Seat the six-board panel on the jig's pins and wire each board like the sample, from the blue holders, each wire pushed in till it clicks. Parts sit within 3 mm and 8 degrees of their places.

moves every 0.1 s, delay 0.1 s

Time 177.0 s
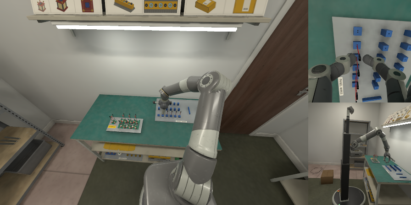C546 R526697411502599516508483598010t500482676i530625657m500515678r470625657e566565336 E493546

R500500500500501500500t500505500m500495500
Rt500505500m500495500
Rt500501500m500499499
Rt500503498i500498502m500492496r500498502
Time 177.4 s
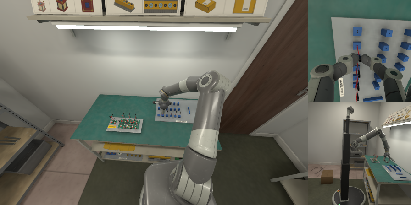C546 R526697411502599517509483598001t500487676i530625657m500512679r470625657e565565336 E493546

Rt500507496i500493506m500486493r500493506
R500500500t500511495m500482492
R500497500i500492506r500492506
R500495499i500492506r500492506
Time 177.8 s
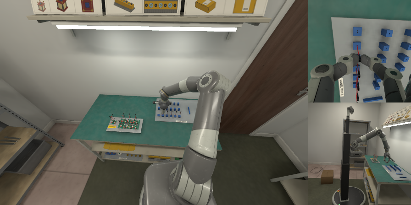C546 R526697411502599517509483598000t500487675i530619662m500510677r470619662e565565335 E493546

R500493499i500492506r500492506
R500491499i500492505r500492505
R500483500i500492505r500492505
R498473500i500492505r500492505
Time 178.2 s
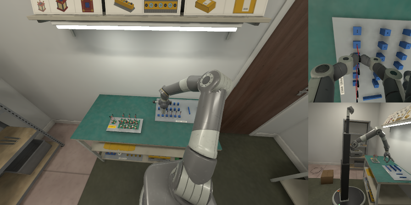C546 R526693411502599517509483598000t500487675i530609669m500510678r470609669e566562333 E493546

R494462499i500492505r500492505e502484486
R491455498499500500500i500493504r500492504
R485453497
R477456496499500500500r500496502
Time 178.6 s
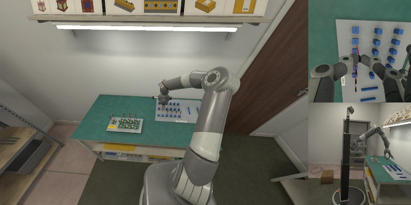C546 R523676411502599517509483598000t500487675i530600674m500510678r470599674e564554326 E493546

R469461495i500498500r500496502
R465466494499500500500
R460471493i500498501e482493498
R456477492499500500500i500497501r500499500e481497502
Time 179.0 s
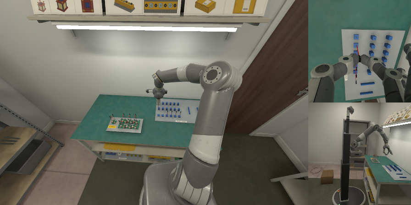C546 R509659408502599516509484598000t500487675i530597675m500510678r470595676e557548323 E493546

R454482492e478499504
R452486492499500500500
R452487492
R452487491499499500500
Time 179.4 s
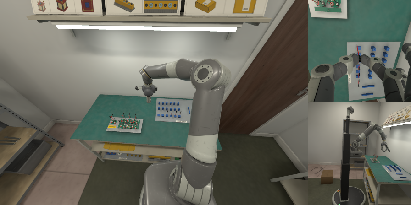C546 R488651405502599515510485598000t500487675i530594676m500510678r470594676e546547325 E493546

R452488491
R452489491e475506508
R451491491e475508509
R451494491499500501500
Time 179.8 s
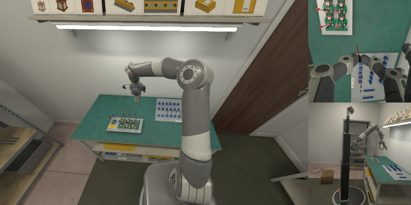C546 R467646401502599514509486599000t500487675i530594676m500510678r470594676e534550328 E493546

R451499491
R452506491
R454514492500500500500
R458523492
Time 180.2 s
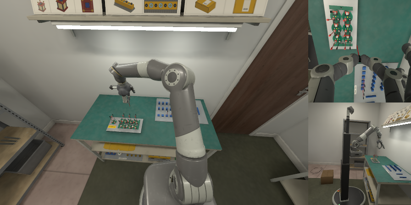C546 R445647397502599513509487599000t500487675i530594676m500510678r470594676e520556332 E493546

R464532494e475524513
R471539495500499501500
R479544497
R485547498500500501500
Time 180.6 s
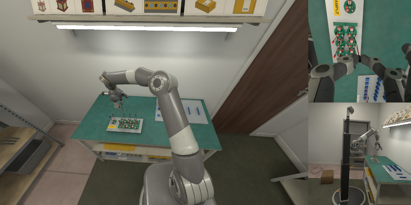C546 R430662395502599512509488599000t500487675i530594676m500510678r470594676e509567338 E493546

R492547499
R496544499500500501500
R499534500e498518510
R500522500
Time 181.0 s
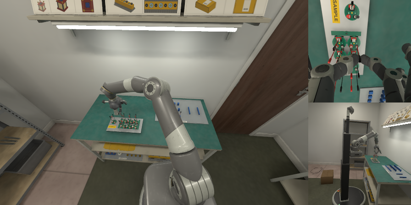C546 R427682394502599511509489599000t500487675i530594676m500510678r470594676e505577342 E493546

R501510500
hold
hold
R500500500
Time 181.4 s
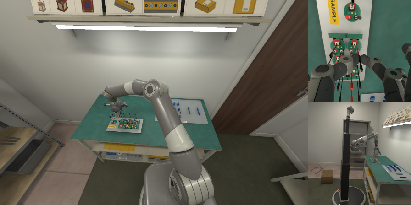C546 R427686394501599511509489599000t500487675i530594676m500510678r470594676e506578343 E493546

hold
R499502497
R499504494
R500504495
R500503499
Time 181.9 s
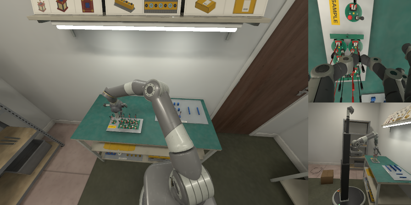C546 R426687393501599511509489599000t500487675i530594676m500510678r470594676e505578343 E493546

R500504500
R500505500
R500505500
R500504500
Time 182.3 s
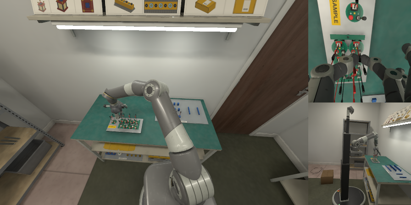C546 R426689393501599511509489599000t500487675i530594676m500510678r470594676e505579343 E493546

hold
hold
hold
R500502500t500516492i500503499m500476488r500502499
R500504500t500521489i500502499m500468482
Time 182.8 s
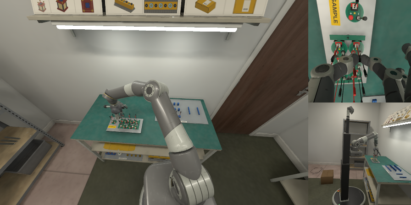C546 R426690393501599511509489599000t500487675i530594676m500510677r470594676e505580343 E493546

R500505500t500522489i500501500r500501500
R501507500
R501509499i500499501m500467482r500499501
R501512499t500520490
